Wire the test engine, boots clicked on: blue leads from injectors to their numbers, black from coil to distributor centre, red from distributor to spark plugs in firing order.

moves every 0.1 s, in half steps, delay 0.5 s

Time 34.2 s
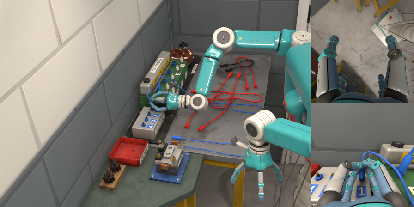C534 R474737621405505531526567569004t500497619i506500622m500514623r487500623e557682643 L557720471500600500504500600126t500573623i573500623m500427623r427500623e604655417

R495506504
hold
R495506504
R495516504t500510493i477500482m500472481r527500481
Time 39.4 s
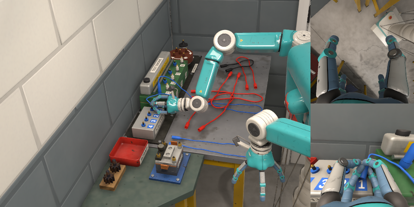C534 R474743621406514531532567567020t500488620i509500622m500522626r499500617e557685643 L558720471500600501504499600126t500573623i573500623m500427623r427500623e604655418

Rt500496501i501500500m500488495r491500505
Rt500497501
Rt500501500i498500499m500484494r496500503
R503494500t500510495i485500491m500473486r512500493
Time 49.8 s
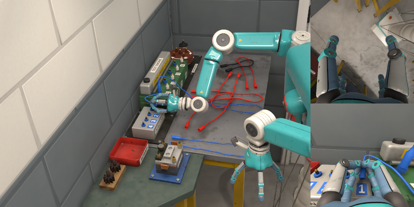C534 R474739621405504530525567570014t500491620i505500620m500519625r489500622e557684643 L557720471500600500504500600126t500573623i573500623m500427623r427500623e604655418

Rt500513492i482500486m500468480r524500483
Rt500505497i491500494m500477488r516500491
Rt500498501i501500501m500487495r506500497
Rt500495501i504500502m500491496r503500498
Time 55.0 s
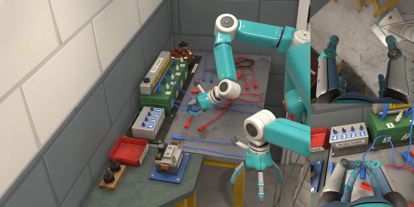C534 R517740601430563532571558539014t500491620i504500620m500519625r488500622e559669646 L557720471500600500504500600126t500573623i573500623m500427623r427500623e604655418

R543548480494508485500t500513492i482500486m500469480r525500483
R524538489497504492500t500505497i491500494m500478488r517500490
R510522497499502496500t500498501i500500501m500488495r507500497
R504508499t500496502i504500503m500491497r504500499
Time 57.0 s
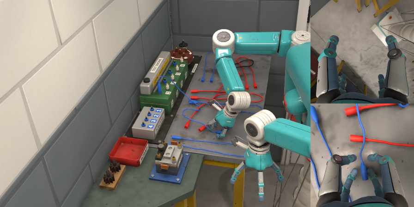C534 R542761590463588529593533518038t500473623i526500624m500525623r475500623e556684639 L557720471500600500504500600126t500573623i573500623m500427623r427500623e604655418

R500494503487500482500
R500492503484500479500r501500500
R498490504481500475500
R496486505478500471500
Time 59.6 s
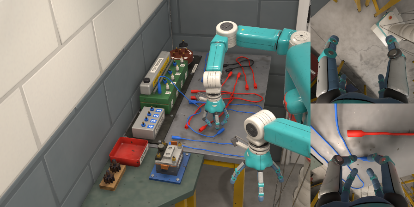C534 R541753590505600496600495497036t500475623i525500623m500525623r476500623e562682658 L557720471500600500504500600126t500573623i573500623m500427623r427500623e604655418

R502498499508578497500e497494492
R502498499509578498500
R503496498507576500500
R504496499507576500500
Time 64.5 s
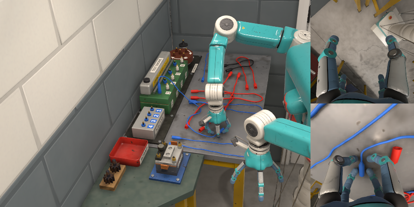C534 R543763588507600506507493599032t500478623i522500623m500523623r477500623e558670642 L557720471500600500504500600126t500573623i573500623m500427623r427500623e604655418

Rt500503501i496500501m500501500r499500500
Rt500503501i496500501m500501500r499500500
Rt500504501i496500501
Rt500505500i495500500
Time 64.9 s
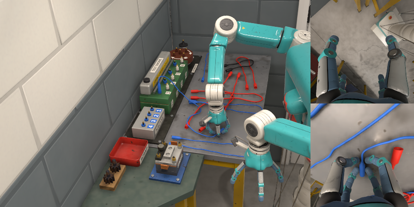C534 R543763588507600506507493600023t500483622i517500623m500519623r482500623e558670642 L557720471500600500504500600126t500573623i573500623m500427623r427500623e604655418

Rt500505498i492500496m500491497r509500497
Rt500514492i480500487m500478489r522500489
Rt500521485i470500477m500469480r531500480
Rt500522485i469500476m500470479r531500479
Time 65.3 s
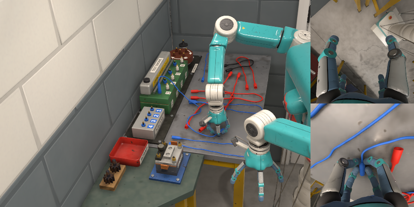C534 R543763588507600506507493600018t500486623i513500623m500518623r482500623e558670642 L557720471500600500504500600126t500573623i573500623m500427623r427500623e604655418

hold
Rt500520487
R502492503t500519487
R502478503500496500500i471500478
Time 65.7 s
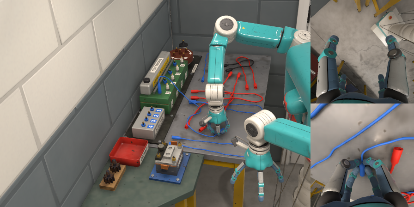C534 R543763588507600506507493600013t500489623i510500623m500515623r484500623e558670642 L557720471500600500504500600126t500573623i573500623m500427623r427500623e604655418

R494460502501484502500
R486450505504468505500
R477448510506452508500e510464500
R471452515507440510500e510466500
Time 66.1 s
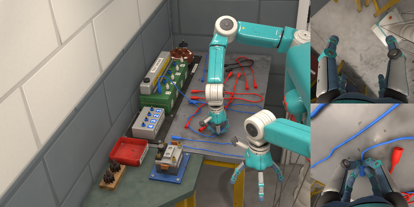C534 R543763588507600506507493600009t500492622i509500622m500514622r486500622e558670642 L557720471500600500504500600126t500573623i573500623m500427623r427500623e604655418

R468460517512434509500e509470498
R466464515514432509500
R468470514516430508500
R468472514518430507500
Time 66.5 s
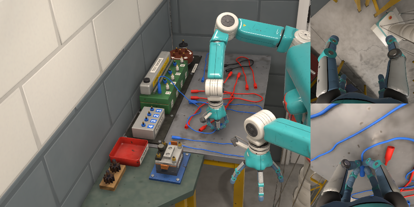C534 R541756589505600509495492600009t500492622i508500622m500514622r486500622e559666643 L557720471500600500504500600126t500573623i573500623m500427623r427500623e604655418

R471476515521430504500
R471478515525430503500
R471478512527432502500e503484488
R471478512528432501500e504482485
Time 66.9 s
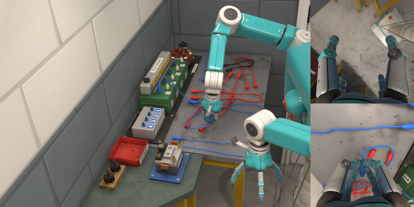C534 R534747593492598516450482585009t500492622i508500622m500514622r486500622e561659643 L557720471500600500504500600126t500573623i573500623m500427623r427500623e604655417

R472480513532434499500e504484485
R474482515534434499500e503486488
R474484512538436497500e501490484
R474484512539436495500e501488482
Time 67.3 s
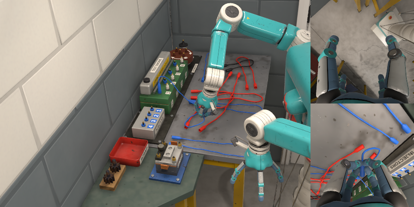C534 R527742596478595523416469545008t500492622i508500622m500514622r486500622e562656642 L557720471500600500504500600126t500573623i573500623m500427623r427500623e604655418

R474484512541438494500e503486480
R474484512542440493500
R474484512545442493500
R472484513548444491500
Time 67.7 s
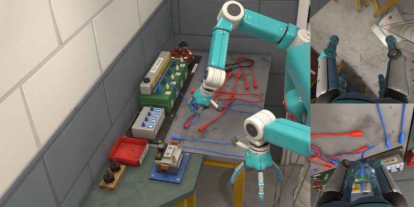C534 R520738599464588530407465491008t500492622i508500622m500514622r486500622e563653639 L557720471500600500504500600126t500573623i573500623m500427623r427500623e604655418

R474486512550446490500
R474486512553448490500e503488470
R472486513554450489500e503488468
R472486513556452488500e501492469
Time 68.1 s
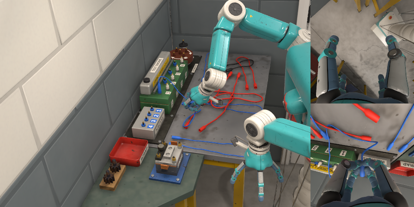C534 R514735602452579537422480441008t500492622i508500622m500514622r486500622e563650636 L557720471500600500504500600126t500573623i573500623m500427623r427500623e604655418

R472488513558454486500e496506485
R471486515559456485500e492514493
R471488515561460484500e488524501
R470488513561462484500e488528507
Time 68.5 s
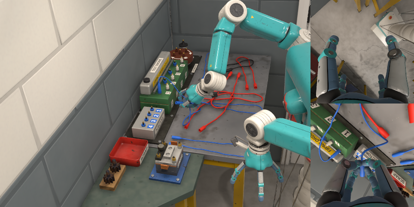C534 R507732605441568543452513413009t500492622i508500622m500514622r486500622e564648630 L557720471500600500504500600126t500573623i573500623m500427623r427500623e604655418

R470490513562466483500e490524500
R469488516565468483500e488526501
R466490515565470483500e488530507
R465492517565472483500e488530504
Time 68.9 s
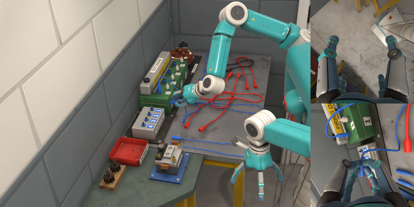C534 R500730608431555547487554417008t500492622i508500622m500514622r486500622e563648626 L557720471500600500504500600126t500573623i573500623m500427623r427500623e604655418

R463494518567476482500e489534508
R462494516567478482500e487542512
R459498519567482482500e489540506
R454500522567484482500e490542503
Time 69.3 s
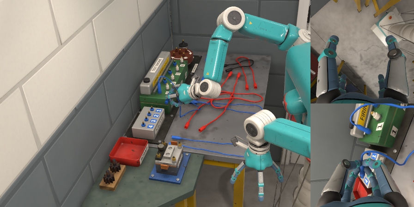C534 R493727611424541551514586452008t500492622i508500622m500514622r486500622e561654627 L557720471500600500504500600126t500573623i573500623m500427623r427500623e604655417

R457512520562486483500e488556507
R463524518554490484500e488564507
R475530514542494489500e491556502
R489526506525496493500e496540498
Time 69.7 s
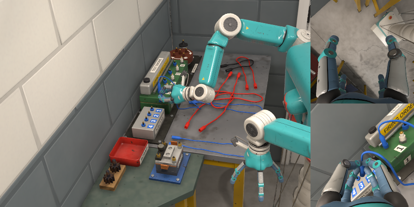C534 R485726615419525553531595502008t500492622i508500622m500514622r486500622e558662629 L557720471500600500504500600126t500573623i573500623m500427623r427500623e604655418

R498516501513498498500e498524497
Re499510498
hold
hold
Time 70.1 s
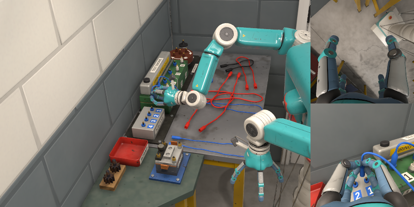C534 R475729620416511554540579546008t500492622i508500622m500514622r486500622e556673630 L557720471500600500504500600126t500573623i573500623m500427623r427500623e604655417

hold
hold
R501506502501500502500
R502514503502500503500
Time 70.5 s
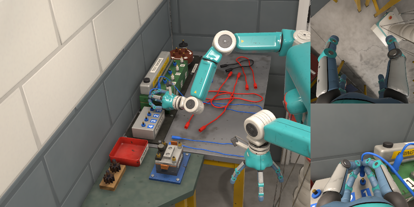C534 R473733620416507554542571557008t500492622i508500622m500514622r486500622e555679629 L557720471500600500504500600126t500573623i573500623m500427623r427500623e604655418

R504520502502500503500
R503518500e500526503
R502514499e500528510
R501512502e500520507
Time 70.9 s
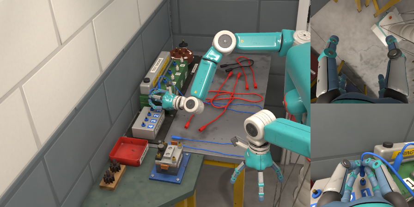C534 R473733620416507554542571556008t500492622i508500622m500514622r486500622e555679630 L557720471500600500504500600126t500573623i573500623m500427623r427500623e604655418

R501514502e500520503
R503516500e500518500
R503514500e500512497
hold
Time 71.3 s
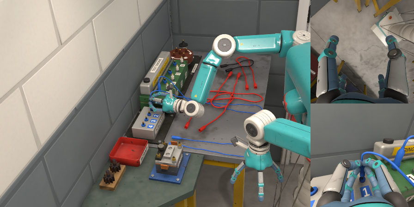C534 R474737621416505554541571557008t500492622i508500622m500514622r486500622e555683629 L557720471500600500504500600126t500573623i573500623m500427623r427500623e604655417

hold
R501520502
R503530500
R503540500
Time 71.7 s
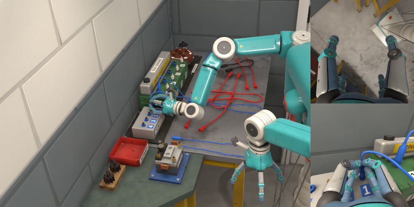C534 R473739621416504554540571558008t500492621i508500623m500514622r486500622e555687630 L557720471500600500504500600126t500573623i573500623m500427623r427500623e604655418

R500540500
R503542500500498497500
R503540500502498499500
R502522499
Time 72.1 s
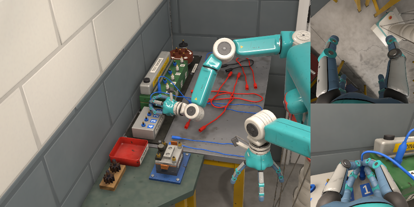C534 R473739621416503554539572558008t500492621i508500623m500514622r486500622e555688630 L557720471500600500504500600126t500573623i573500623m500427623r427500623e604655418

R500504500497498490500
R498496501
R500492500496500495500
hold
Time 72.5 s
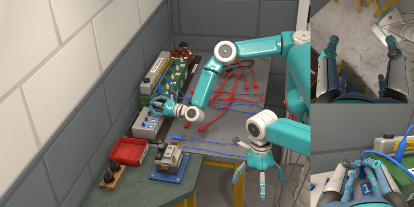C534 R474741621416499554537572559008t500492621i509500623m500514622r486500622e555691629 L558720471500600501504499600126t500573623i573500623m500427623r427500623e604655418

R500494500t500515489i474500480m500474482r526500482
Rt500513492i478500484m500477486r523500486
hold
Rt500516489i474500480m500473482r527500482
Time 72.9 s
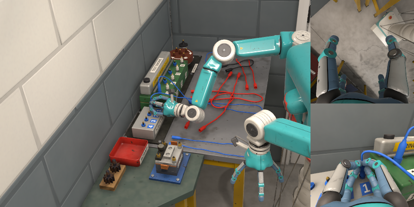C534 R474740621415501553538571559008t500492621i508500623m500514622r486500622e555689630 L557720471500600500504500600126t500573623i573500623m500427623r427500623e604655418

R500492500t500515490i475500481m500474483r526500483
R500488500t500514491i476500483m500475484r525500484
Rt500515490i475500481m500474483r526500483
Rt500516489i474500480m500473482r527500482
Ri473500479m500472481r528500481
Rt500517488i473500478m500471480r529500480
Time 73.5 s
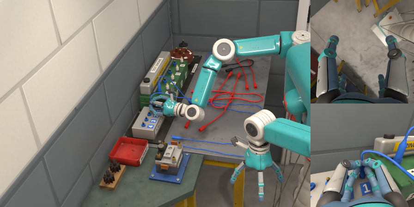C534 R474740621416502554539571558008t500492621i508500622m500514623r486500623e555688630 L557720471500600500504500600126t500573623i573500623m500427623r427500623e604655418

Ri473500478r529500479
R501492502t500509493i482500486m500479487r521500487
Rt500494499i501500496m500496496r504500496
R503492500t500484502i515500500m500509500r491500500
R504490499t500482503i518500502m500511501r489500501
R514492492t500486503i518500503m500511501r489500501
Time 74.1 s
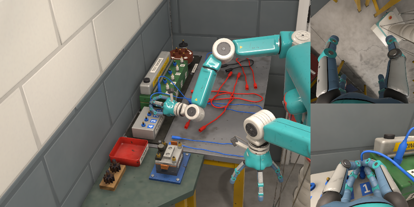C534 R474740621416503554539571558008t500493621i507500622m500514623r486500623e555688630 L557720471500600500504500600126t500573623i573500623m500427623r427500623e604655418

R526492485t500495501i510500502m500506501r494500501
R546482475494500499500m500502500r498500500
R563476470487502500500r501500500
R568476486468504501500i499500500m500499500
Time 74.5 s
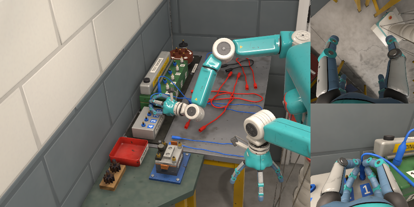C534 R474739621416502554539572558021t500484621i513500621m500518622r482500622e555688630 L557720471500600500504500600126t500573623i573500623m500427623r427500623e604655418

R564482509448506504500e510464556
R557488525438508507500
R549494531435512507500
R540498533434516505500
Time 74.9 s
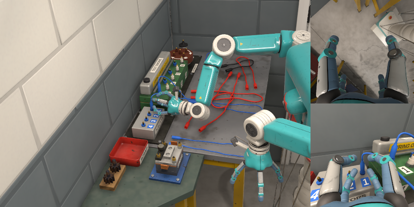C534 R481736617416504554539573556037t500475623i526500623m500525623r474500623e555684631 L557720471500600500504500600126t500573623i573500623m500427623r427500623e604655418

R534498532432520504500
R533498530432524504500
R531498531435528504500
R529500531437532503500
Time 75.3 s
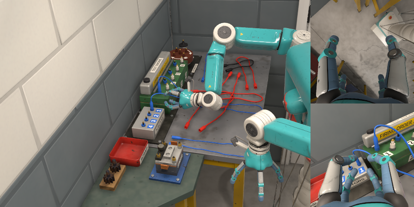C534 R494733619418522552538590522036t500475623i525500623m500525623r475500623e557677641 L557720471500600500504500600126t500573623i573500623m500427623r427500623e604655418

R529500531437534500500e536502558
R526500531439538499500e537500555
R526502531442540499500e536504548
R526504531443544498500e537506545
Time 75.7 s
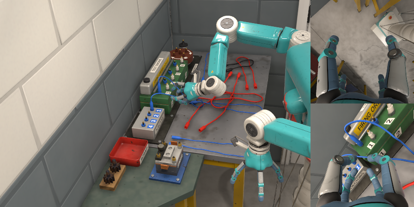C534 R501734625425545548534589469036t500475623i525500623m500525623r475500623e563677658 L557720471500600500504500600126t500573623i573500623m500427623r427500623e604655418

R526506531444546495500e537508542
R524504532448550494500e534500535
R524504532451552492500e531504531
R524508532454554489500e529506528 Le501496502
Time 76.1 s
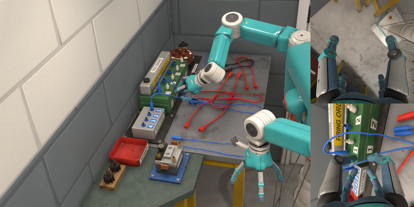C534 R507735632436566540519564425036t500475623i525500623m500525623r475500623e571678671 L557720471500600500504500600126t500573623i573500623m500427623r427500623e604654418

R525510533458556487500
R525514533460556487500
R525518533464556485500
R524524535467558483500
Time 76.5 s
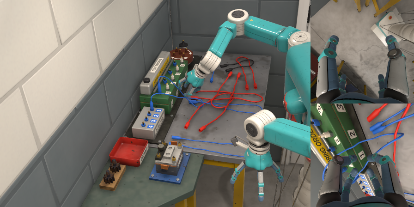C534 R513737639452582530488528405036t500475623i525500623m500525623r475500623e578678680 L557720471500600500504500600126t500573623i573500623m500427623r427500623e604655418

R523530533471556482500
R519538528477550483500
R514542522481544485500
R510536513489532488500
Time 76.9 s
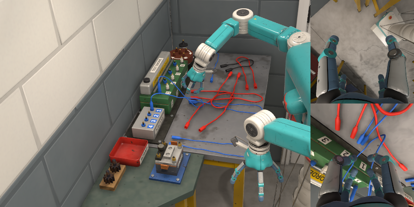C534 R519741645470594518450500413036t500475623i525500623m500525623r475500623e585680686 L557720471500600500504500600126t500573623i573500623m500427623r427500623e604654418

R505526506494518492500
R501512502
R502502499
hold
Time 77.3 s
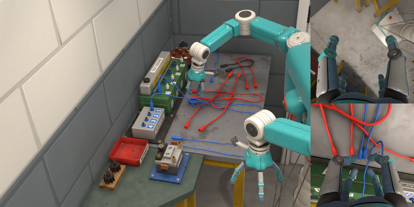C534 R523749652488599506420494441036t500475623i525500623m500525623r475500623e589683689 L557720471500600500504500600126t500573623i573500623m500427623r427500623e604654418

hold
hold
hold
R500496500
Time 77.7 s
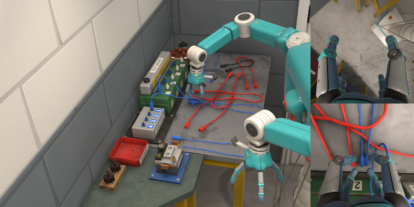C534 R524754653493600502413495451036t500475623i525500623m500525623r475500623e588686689 L557720471500600500504500600126t500573623i573500623m500427623r427500623e604654418

hold
R500496500
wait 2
R497502502499502498500t500505500i496500500m500496500r504500500
R494508505498502497500i490500500m500490500r510500500
R490512507498500494500t500505500i495500500m500495500r505500500
R490512507497500492500t500505500i494500500m500495500r505500500
R490512507497500492500t500505500i496500500m500496500r504500500
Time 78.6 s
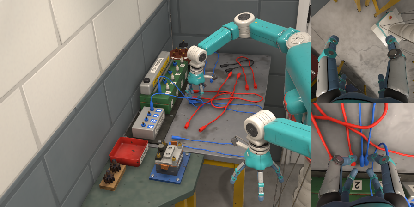C534 R524754653493600503413495451036t500475623i525500623m500525623r475500623e588686689 L557720471500600500504500600126t500573623i573500623m500427623r427500623e604654418

R492510506t500503499i495500498m500495498r505500498
R497510502499500498500t500510495i484500492m500485492r516500492
R498510501t500504499i495500498m500495498r505500498
R500508500t500508496i489500494m500489495r511500494
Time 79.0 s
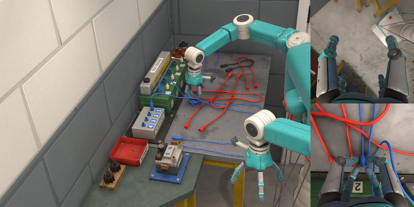C534 R522756654497600501413498451025t500480623i519500623m500518623r482500623e587688688 L557720471500600500504500600126t500573623i573500623m500427623r427500623e604654418

R502506499t500511494i485500491m500485491r515500491
Rt500496503i507500504m500506504r493500504
hold
Rt500494503i508500504r492500504
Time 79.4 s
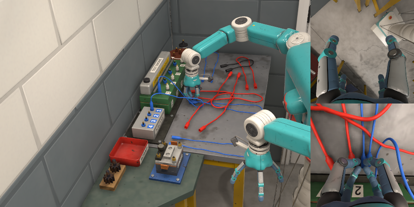C534 R521759655500600499413499451008t500488621i509500620m500509619r491500620e585690686 L557720471500600500504500600126t500573623i573500623m500427623r427500623e604654418

Ri506500503m500506503
R501500502i505500502m500506502
Rt500494500i511500502m500512502r493500500
R502500499t500490500i516500501m500518501r489500500
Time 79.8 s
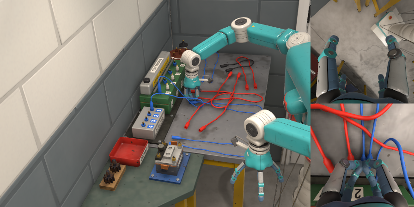C534 R521760655500600499413499452005t500490621i508500620m500509620r492500620e585691686 L557720471500600500504500600126t500573623i573500623m500427623r427500623e604654418

Ri517500500m500517500
R501498502i514500500m500507500
R502500503i510500500m500499500
R503500508i506500500e501494502
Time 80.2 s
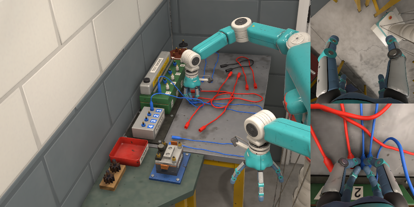C534 R521760655499600499413499451014t500485623i514500623m500513623r486500623e585691686 L557720471500600500504500600126t500573623i573500623m500427623r427500623e604654418

R506502511i506500500m500499500
R508504514t500505498i493500498m500493497r507500498
R508508514t500510496i483500495m500486494r513500495
R508510511t500512496i479500494m500483493r515500494
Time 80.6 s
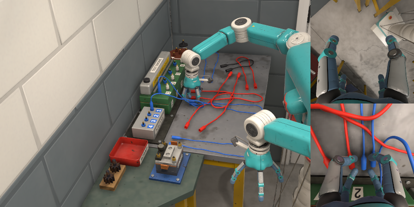C534 R521760655500600500413499452039t500476623i529500623m500529623r476500623e585691686 L557720471500600500504500600126t500573623i573500623m500427623r427500623e604654418

R509508506t500494502i498500502m500504502r493500503
R511504502t500489504m500509504r489500504
R513506500501500502500i507500504m500510504r487500504
R510502500502500506500t500496502m500505502r494500502
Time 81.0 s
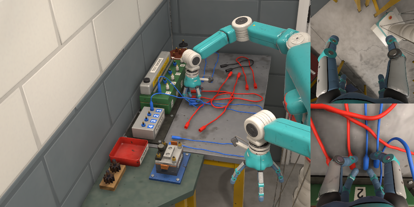C534 R521761657499600500413499451031t500479622i530500622m500523622r480500621e585690687 L557720471500600500504499600126t500573623i573500623m500427623r427500623e604654418

R510498497502500509500t500499500i501500500m500501500
R510500497502500509500r501500500
R506500498502500506500t500499500
hold
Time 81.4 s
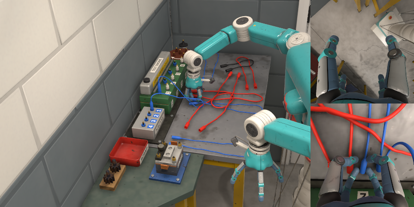C534 R523763658499600500413499452032t500477623i523500622m500522622r478500622e587690688 L557720471500600500504500600126t500573623i573500623m500427623r427500623e604654418

Ri501500501
hold
Rt500498501
Ri502500501
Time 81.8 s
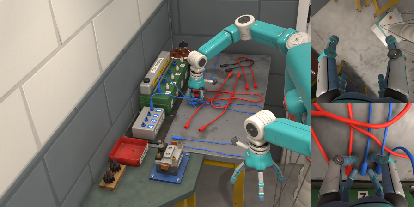C534 R525763658493600501413495451035t500476623i524500623m500525623r475500623e590690690 L557720471500600500504500600126t500573623i573500623m500427623r427500623e604654418

hold
R500500497500506500500t500498501
R501498494500516500500
R502498493500518500500t500498501i503500501
